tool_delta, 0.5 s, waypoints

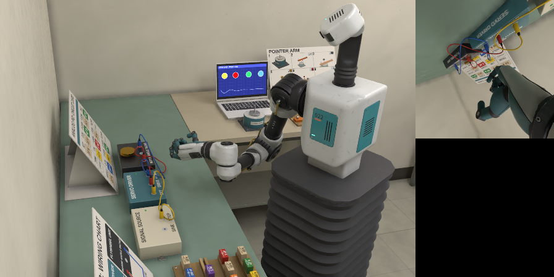R -73 786 1493, -44 -18 88, -81 50 -31, 34, tips 15 13 109, 15 80 111, 6 43 74, -10 40 66, -21 39 59. Base. Camera 977, 2 46 89, 100 -4 0

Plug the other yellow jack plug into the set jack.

done
